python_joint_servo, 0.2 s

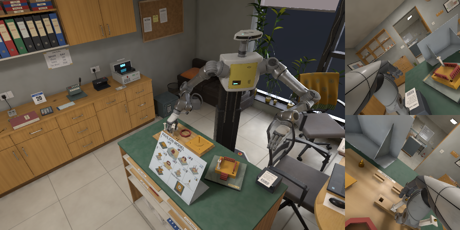R joints -38 31 15 128 8 -70 56, 255 -592 79, 0 0 -100, 60 -80 0, 40, tips 14 23 134, 26 79 135, 7 79 135, -11 43 71. L joints 49 43 -62 104 32 -32 36, 696 29 232, 28 -31 -91, -62 67 -42, 104, tips 9 10 133, 25 -112 135, 6 -113 135, -11 -113 131. Torso joints 914. Base. Camera 1665 -641 1183, -83 3 -56, 7 100 -5
right.servo_j([-0.671, 0.543, 0.267, 2.231, 0.133, -1.224, 0.971])
right.gripper.move(0.040)
right.move_thumb(0.014, 0.023, 0.134)
right.move_index(0.026, 0.079, 0.135)
right.move_middle(0.007, 0.079, 0.135)
right.move_ring(-0.011, 0.043, 0.071)
left.servo_j([0.859, 0.758, -1.075, 1.819, 0.566, -0.557, 0.622])
left.gripper.move(0.104)
left.move_thumb(0.009, 0.010, 0.133)
left.move_index(0.025, -0.112, 0.135)
left.move_middle(0.006, -0.113, 0.135)
left.move_ring(-0.011, -0.113, 0.131)
torso.move(0.914)
base.move(0.000, 0.000, 0.000)

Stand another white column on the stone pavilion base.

right.servo_j([-0.671, 0.542, 0.267, 2.232, 0.132, -1.225, 0.971])
right.gripper.move(0.031)
right.move_thumb(0.015, 0.030, 0.134)
right.move_index(0.026, 0.076, 0.136)
right.move_middle(0.007, 0.076, 0.136)
